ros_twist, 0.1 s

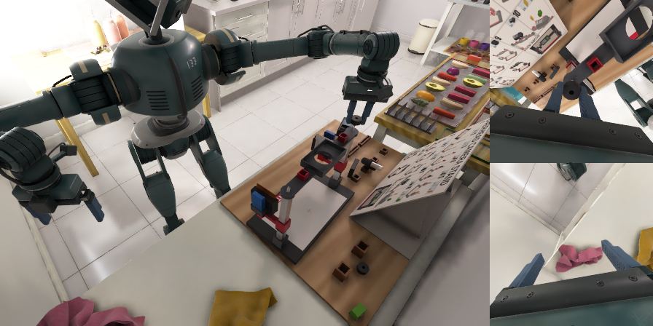R 350 -371 1018, 1 0 -100, 50 87 0, 110. L 499 386 1079, 1 1 -100, -67 -74 -1, 29. Base. Camera 854 -231 1544, -59 39 -71, 55 84 0

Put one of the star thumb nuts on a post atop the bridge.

right_twist: {linear: {x: 0.000, y: 0.000, z: 0.000}, angular: {x: 0.00, y: 0.00, z: 0.00}}
right_gripper: {position: 0.110}
left_twist: {linear: {x: -0.004, y: 0.001, z: -0.019}, angular: {x: 0.00, y: 0.00, z: 0.00}}
left_gripper: {position: 0.019}
cmd_vel: {linear: {x: 0.000, y: 0.000}, angular: {z: 0.00}}
